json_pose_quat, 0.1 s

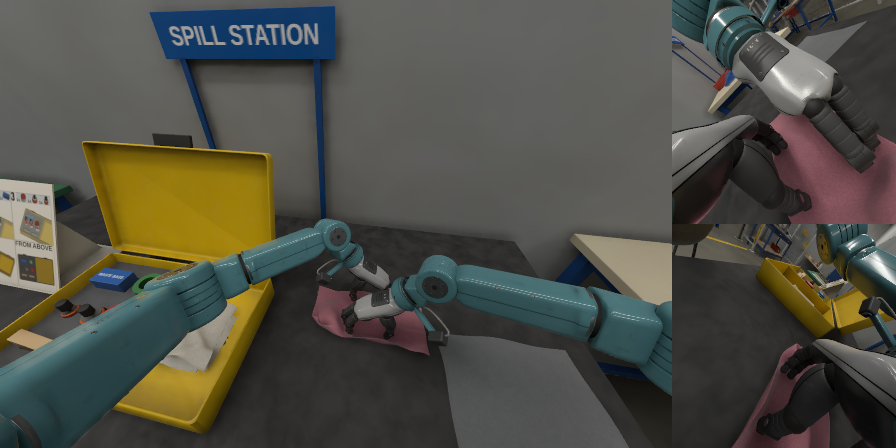R 440 -13 16, 0 0 -100, 2 100 0, 69, tips 15 5 124, 21 88 125, 4 89 125. L 525 -13 16, 0 0 -100, 1 100 0, 69, tips 15 -5 125, 21 -89 125, 4 -88 125. Base. Camera 165 15 528, 79 14 -60, 17 -99 0
{"right": {"position": [0.440, -0.013, 0.016], "rotation": [0.001, -0.010, -1.000, -0.002], "gripper": 0.069, "thumb": [0.015, 0.005, 0.124], "index": [0.021, 0.088, 0.125], "middle": [0.004, 0.089, 0.125]}, "left": {"position": [0.525, -0.013, 0.016], "rotation": [0.001, 0.005, 1.000, -0.001], "gripper": 0.069, "thumb": [0.015, -0.005, 0.125], "index": [0.021, -0.089, 0.125], "middle": [0.004, -0.088, 0.125]}, "base": [0.000, 0.000, 0.000]}

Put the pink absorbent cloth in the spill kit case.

{"right": {"position": [0.440, -0.013, 0.010]}, "left": {"position": [0.525, -0.012, 0.011], "rotation": [0.000, 0.005, 1.000, 0.000], "thumb": [0.015, -0.004, 0.125], "middle": [0.004, -0.089, 0.125]}}
